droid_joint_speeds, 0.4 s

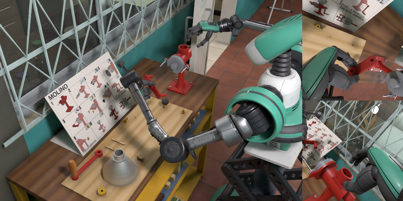R joints 63 80 -41 124 92 -31 2, 517 -178 284, 46 39 -80, 61 52 60, 50, tips 15 15 124, 24 79 125, 6 80 125, -10 40 66, -21 39 59. L joints 56 38 -26 89 87 -94 97, 547 131 174, -19 -94 -28, -44 -17 88, 17, tips 14 -30 124, 22 -63 126, 5 -63 125, -10 -43 56, -22 -42 51. Torso joints 240. Base. Camera -166 1081 1024, 47 -63 -62, -80 -60 0

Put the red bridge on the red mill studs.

[0.00, 0.00, 0.00, 0.00, 0.00, 0.00, 0.00, 0.48, 0.000, 0.000, 0.000, 0.000, 0.000, 0.000, 0.000, 0.000, 0.000, 0.000, 0.000, 0.000, 0.000, 0.000, 0.000, -0.14, -0.05, 0.08, 0.14, 0.15, 0.10, 0.72, 0.97, 0.000, 0.000, 0.000, 0.000, 0.000, 0.000, 0.000, 0.000, 0.000, 0.000, 0.000, 0.000, 0.000, 0.000, 0.000, -0.001, 0.000, 0.000, 0.000]
